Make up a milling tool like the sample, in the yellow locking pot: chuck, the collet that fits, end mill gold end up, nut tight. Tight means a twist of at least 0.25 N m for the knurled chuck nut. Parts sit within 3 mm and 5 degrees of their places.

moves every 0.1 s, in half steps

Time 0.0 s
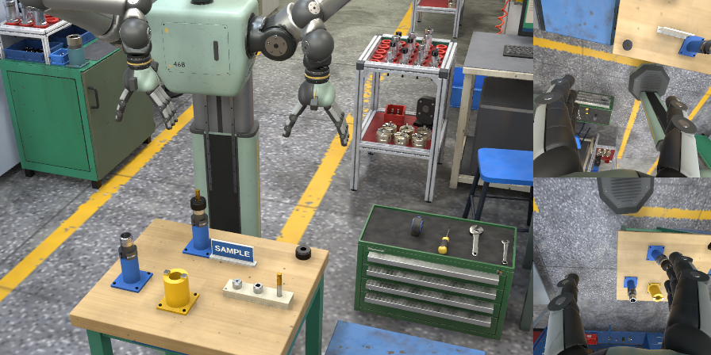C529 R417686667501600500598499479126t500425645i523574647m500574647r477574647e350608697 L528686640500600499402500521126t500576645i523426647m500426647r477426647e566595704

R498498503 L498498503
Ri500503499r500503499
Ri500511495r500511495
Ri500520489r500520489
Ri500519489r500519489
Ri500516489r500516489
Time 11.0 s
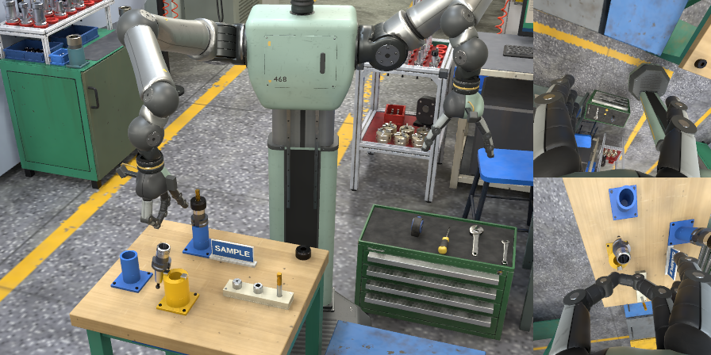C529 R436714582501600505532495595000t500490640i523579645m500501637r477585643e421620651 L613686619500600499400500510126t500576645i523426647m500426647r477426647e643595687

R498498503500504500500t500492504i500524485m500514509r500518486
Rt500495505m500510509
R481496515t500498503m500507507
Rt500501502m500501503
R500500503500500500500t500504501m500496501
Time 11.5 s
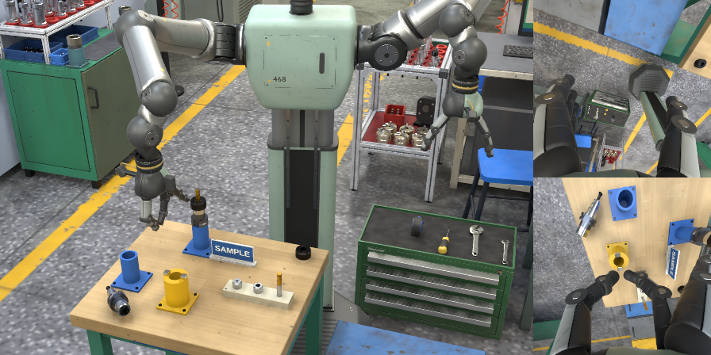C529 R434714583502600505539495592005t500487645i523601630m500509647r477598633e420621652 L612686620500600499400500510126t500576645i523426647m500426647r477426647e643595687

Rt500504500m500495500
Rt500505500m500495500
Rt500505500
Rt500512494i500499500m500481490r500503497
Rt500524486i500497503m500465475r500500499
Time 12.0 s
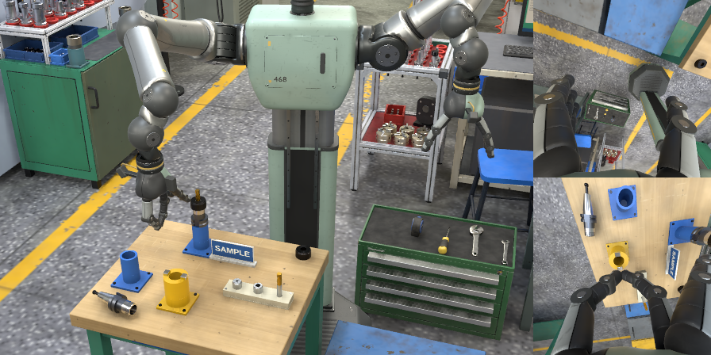C529 R435714583502600505539495592000t500492645i523600632m500504647r477598634e421621651 L613686619500600499400500510126t500576645i523426647m500426647r477426647e643595687

Rt500530479i500494505m500457463r500497502
Rt500527483i500494505m500459467r500497503
Rt500523486i500494504m500461470
Rt500504501i500492506m500488495r500497502
Rt500467509i500490506m500528507r500492505
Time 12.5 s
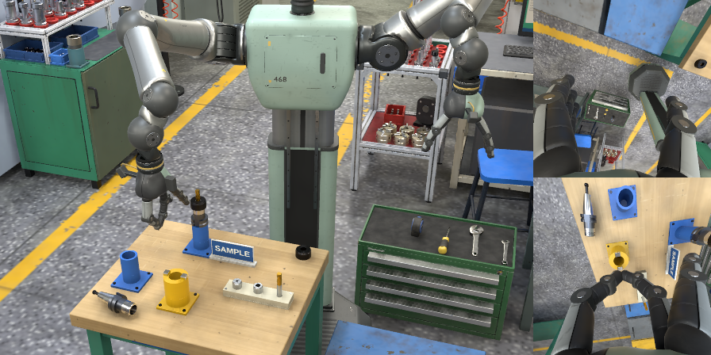C529 R435714583502600505539495592000t500492645i523589640m500505647r477591638e421621651 L613686619500600499400500510126t500576645i523426647m500426647r477426647e643595687

Rt500445505i500487506m500555504r500487507
Rt500443501i500491504m500558502r500489506
Ri500492503m500539497r500491504
Rt500475494m500522495r500493503
Rt500484494m500514495
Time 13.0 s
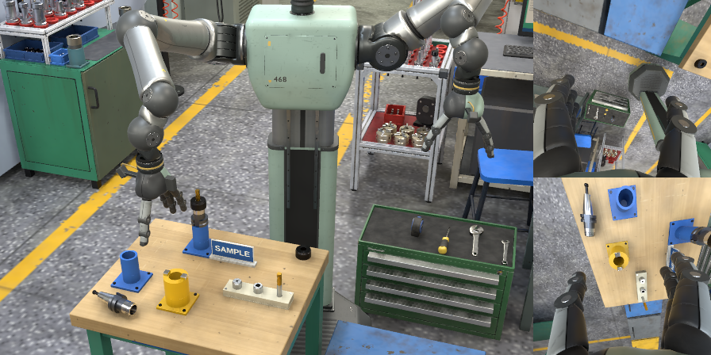C529 R435714583502600505539495592118t500432648i523575646m500567650r477576646e421621651 L613686619500600499400500510126t500576645i523426647m500426647r477426647e643595687

Rt500491496i500498501r500497501
R490498500t500498497i500495500m500501498r500495500
R478496493500502500500t500504499i500492500m500495499r500492500
R465510483498504499500t500508499i500490500m500491500r500490500
R457528477497506500500t500510500i500490500m500490500r500490500
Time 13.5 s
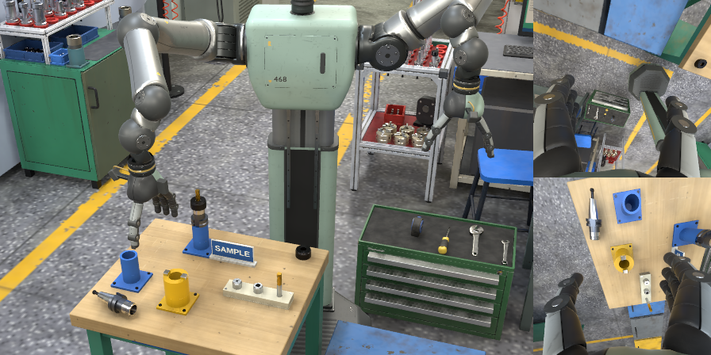C529 R431714581502600504540495591117t500431645i523566647m500566647r477566647e421622650 L613686619500600499400500510126t500576645i523426647m500426647r477426647e643595687

R454542475499506502500t500509500i500490500m500490500r500490500
R458548476497506500500t500508500i500490500m500489500r500490500
R461550478496508502500t500506500i500489500m500489500r500489500e510554477
R462552481496510502500t500506500i500489500m500489500r500489500e510564477
R466554482496508502500t500507499i500489499m500489499r500489499e514564478
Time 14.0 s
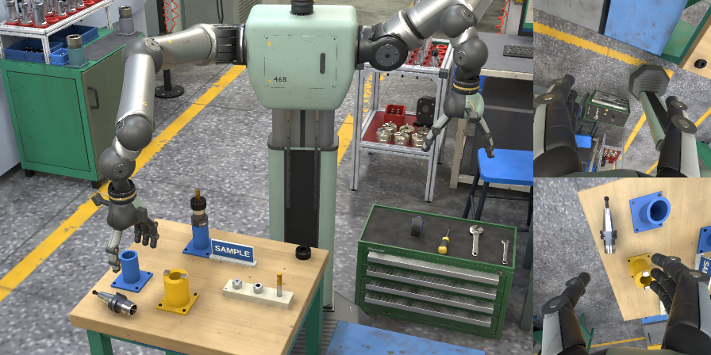C529 R418729573502600502548497588087t500443646i523548647m500548647r477548647e423635645 L613686619500600499400500510126t500576645i523426647m500426647r477426647e643595687

R468558486496508502500t500508499i500489500m500489500r500489500
R473560486496508502500t500508499i500495500m500495500r500495500
R477562487498506503500t500509499i500495500m500495500r500495500e534570476
R485558493499504502500t500510500e536568480
R494554498497504500500t500499500i500499500m500499500r500499500
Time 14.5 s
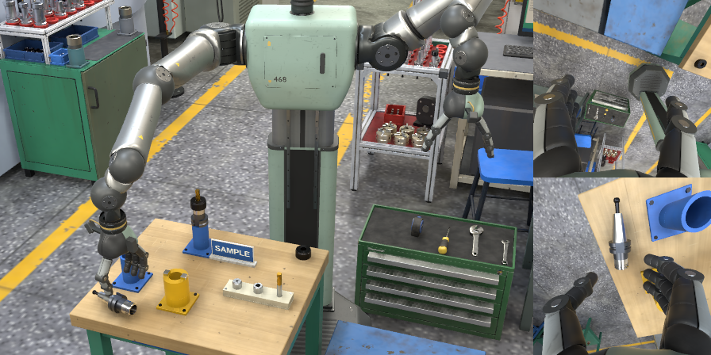C529 R412746569501600501553499585066t500455645i523539646m500539647r477539647e429652640 L613686619500600499400500510126t500576645i523426647m500426647r477426647e643595687

R494536501t500509500i500493500m500493500r500493500
R498518503t500502500i500499500m500499500r500499500
R499504504t500505500
R501500506
hold
hold
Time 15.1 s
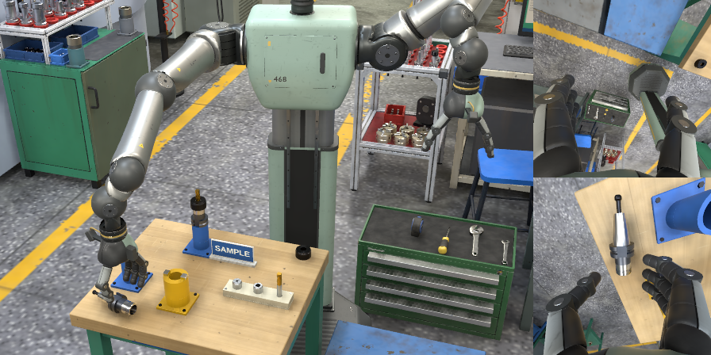C529 R412750569500600500553500585061t500459645i523538646m500538647r477538647e430656640 L613686619500600499400500510126t500576645i523426647m500426647r477426647e643595687

Rt500501500
hold
hold
R500498507
hold
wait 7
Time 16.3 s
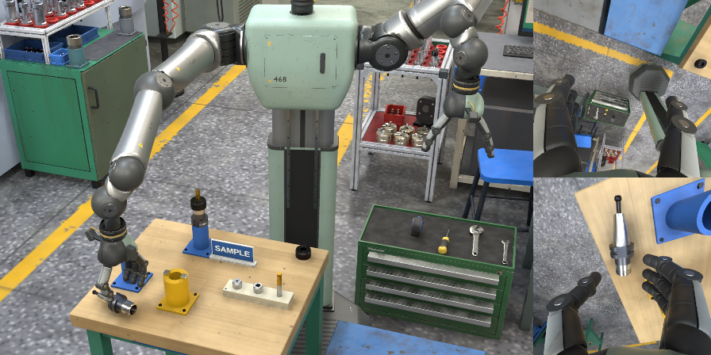C529 R412750569500600500553500585060t500460645i523538646m500538647r477538647e430655640 L613686619500600499400500510126t500576645i523426647m500426647r477426647e643595687

R500514507500502500500
R498528509t500506499i500497500m500497500r500497500
R498534509t500501500i500499500m500499500r500499500
R498534509t500504500i500498500m500498500r500498500
R498536506t500500501
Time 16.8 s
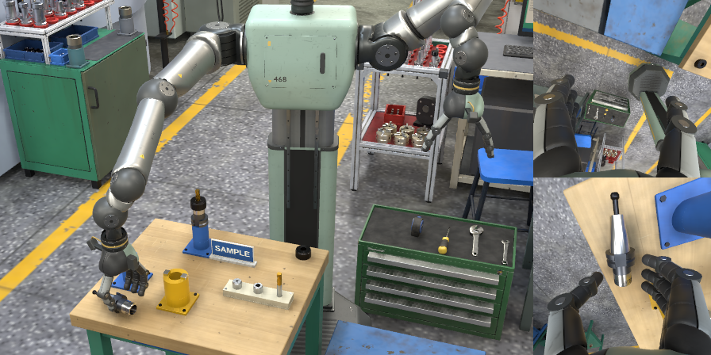C529 R411758570500600500554500584056t500463645i523536647m500536647r477536647e431660640 L613686619500600499400500510126t500576645i523426647m500426647r477426647e643595687

R499532504
R502520504t500499500
R501510506
R498502506499502502500
hold
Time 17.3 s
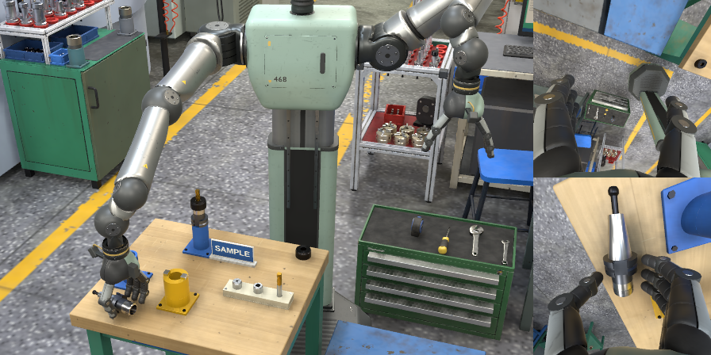C529 R411763570500600500555500584056t500462645i523536647m500536647r477536647e433665640 L613686619500600499400500510126t500576645i523426647m500426647r477426647e643595687

R501498506500500500500
hold
hold
Rt500502500i500498500m500498500r500498500
R502500504t500505500i500495500m500495500r500495500
Rm500495500r500495500
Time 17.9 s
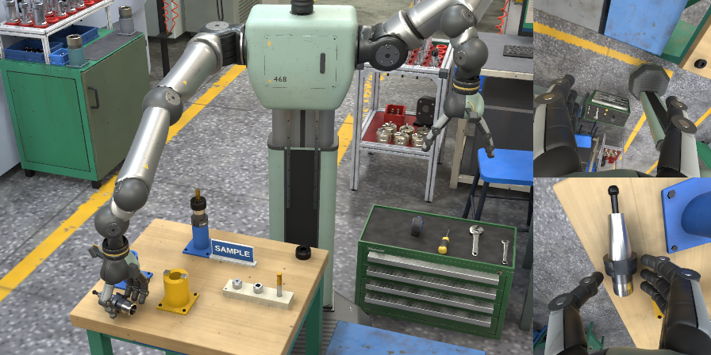C529 R411763569500600500554500584054t500463645i523535647m500535647r477535647e434665639 L613686619500600499400500510126t500576645i523426647m500426647r477426647e643595687

Rt500505500i500495500m500495500r500495500
Rt500505500i500495500m500495500r500495500
Rt500505500i500495500m500495500r500495500
Rt500505500i500499500m500495500r500495500
Rt500505500i500501500m500495500r500495500
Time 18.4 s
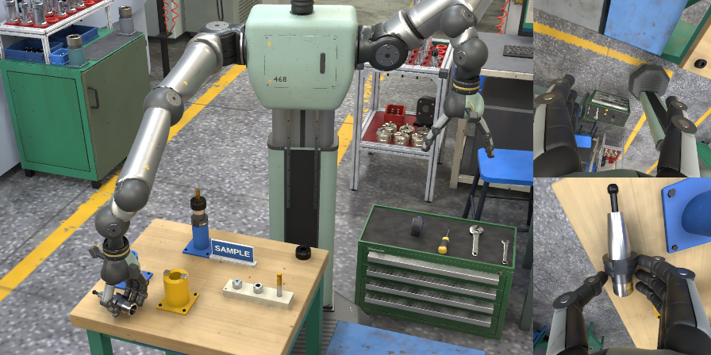C529 R411763569500600500554500584039t500470645i523529647m500526647r477527647e434666639 L613686619500600499400500510126t500576645i523426647m500426647r477426647e643595687

Rt500506500m500495500r500495500
Rt500506500m500495500r500495500
Rt500506500m500495500r500495500
Rt500501500i500499500m500499500r500499500
Rt500513496i500492499m500493498r500493498
Rt500525488i500486496m500486495r500487495
Rt500534483i500481495m500481493r500481493
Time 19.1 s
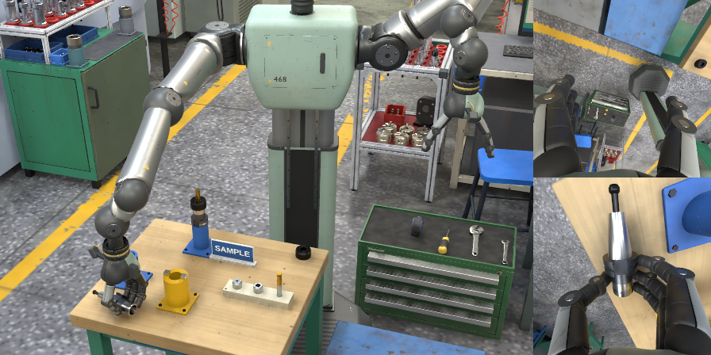C529 R411763569500600500554500584026t500478645i523528646m500521647r477521646e434666639 L613686619500600499400500510126t500576645i523426647m500426647r477426647e643595687

Rt500532483i500482495
Rt500532483i500481494m500481493r500481493
Ri500481495
Rt500532484
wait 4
R502496507
hold
hold
hold
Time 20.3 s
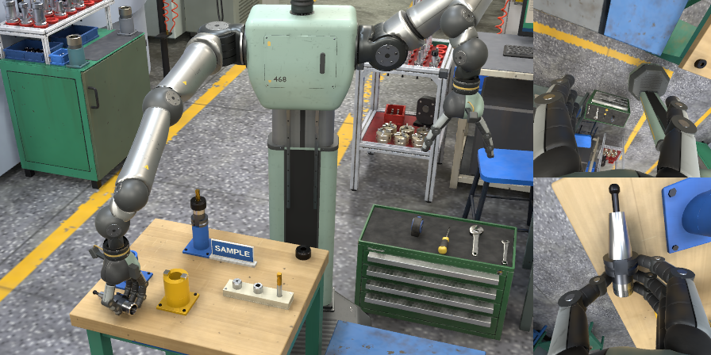C529 R412763569500600500554500584025t500478644i523528646m500521647r477521646e434665639 L613686619500600499400500510126t500576645i523426647m500426647r477426647e643595687

R501470508
R501444508
R498426506
R501420508
R504418505t500529485i500489497m500481493r500480493
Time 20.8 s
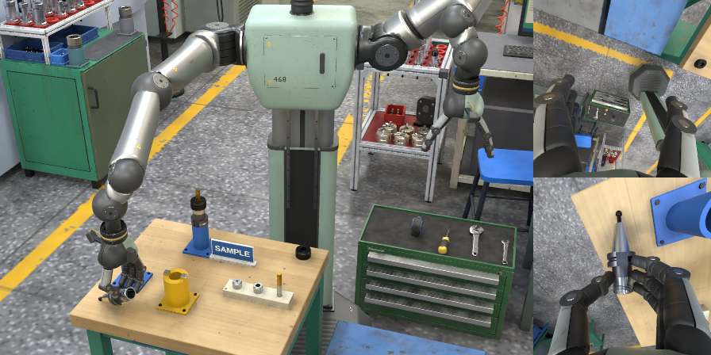C529 R411750570500600500554501584014t500485642i523518644m500517645r477520646e427654641 L612686619500600499400500510126t500576645i523426647m500426647r477426647e643595687

R508422506498498496500t500525487i500489496m500484494r500477491
R514434511496492489500t500513494i500492498m500488497r500491498
R500502503500500500500t500485510i500507505m500506504r500512507
R492530501t500487510i500507506m500502503r500511508
Rt500491507i500503504m500498501r500505505
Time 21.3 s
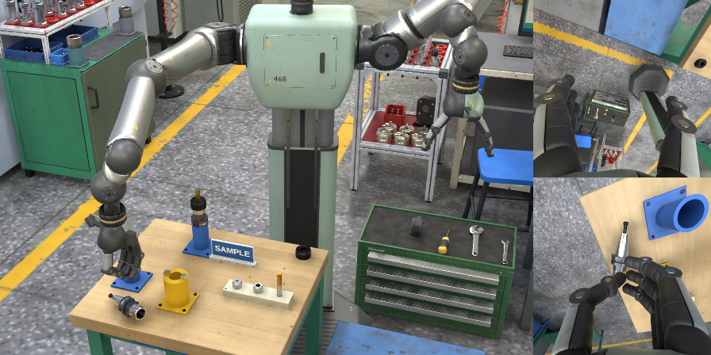C529 R412741570501600499553500585000t500497640i523512645m500513646r477506644e425649642 L613686620500600499400500509126t500576645i523426647m500426647r477426647e643595687

Rt500499503i500497501
Rt500503501i500495500m500495500r500495500
Rt500504500i500494500m500496500r500495500
Ri500494500m500496500
Ri500494500m500495500r500498500
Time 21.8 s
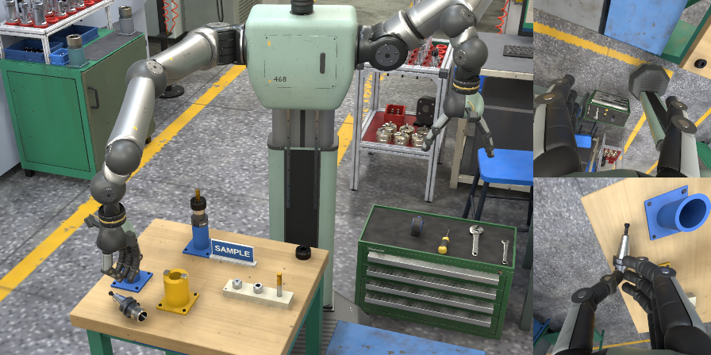C529 R412741570501600499554501584000t500493645i523508647m500509647r477505647e425649642 L613686619500600499400500510126t500576645i523426647m500426647r477426647e643595687

Rt500506497i500496498m500496498r500497498
R502500504500514500500t500502498i500502499m500501499r500502499
R502498504500536500500t500486501i500517501m500514501r500517502
R502498504500558500500t500472502i500528502m500524501r500532502
R503498502500574500500t500468501i500529501m500527500r500526501
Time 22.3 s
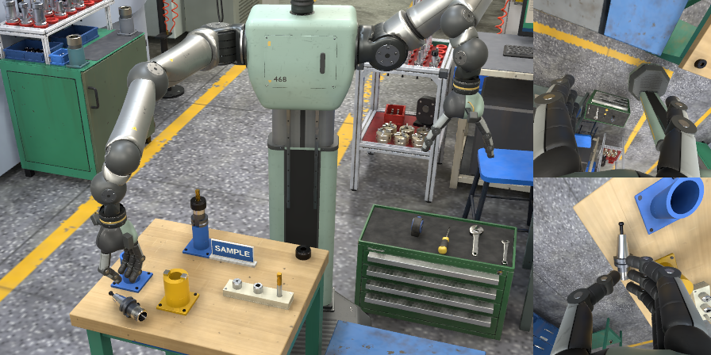C529 R412742569500600499573501569019t500483646i523519647m500520648r477518648e426650642 L613686619500600499400500510126t500576645i523426647m500426647r477426647e643595687

R503500502500582500500t500476499i500520499r500521499
R502500504500584500500e515512494
R502498504500584500500
R505496504500584500500e515504494
R505498504500578500500e513502493
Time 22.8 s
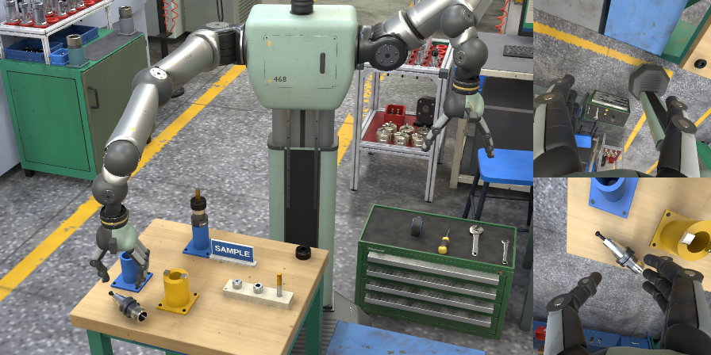C529 R413742569500600499600500496061t500460645i523539647m500538647r477539647e428653641 L613686619500600499400500510126t500576645i523426647m500426647r477426647e643595687

R502498504500570500500
R502498504500562500500e516506495
R502500504500552500500
R502502504500554500500e515506494
R504506505500568500500e514508495
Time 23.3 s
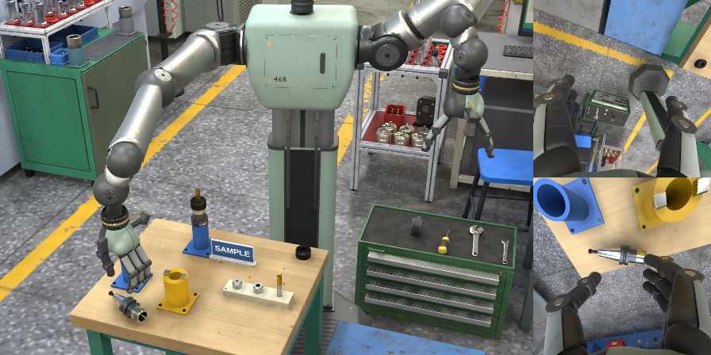C529 R414742568500600500581500442061t500460645i523539647m500539647r477539647e431653640 L613686619500600499400500510126t500576645i523426647m500426647r477426647e643595687

R504506505500578500500e516512492
R502508504500582500500e518512493
R502512504500584500500e518514493
R503512502499586502500e522520494
R502512504499586502500e519520495
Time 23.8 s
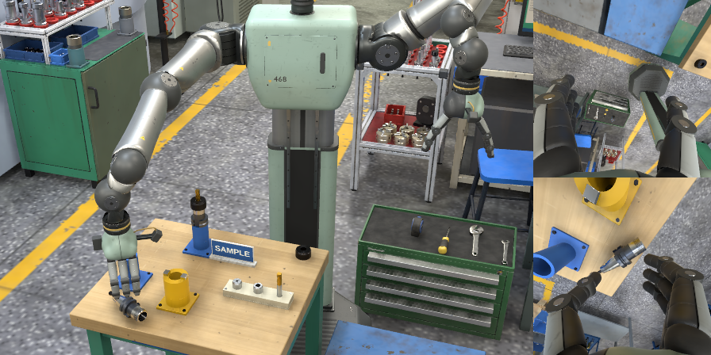C529 R414745568499600500518500402061t500460645i523539647m500539647r477539647e434656638 L613686619500600499400500510126t500576645i523426647m500426647r477426647e643595687

R502512504498586499500e519522495
R504514505498584499500e518522496
R505514504500580500500e522520494
R503512502499572502500e515516497
R504510505499558502500e514516498
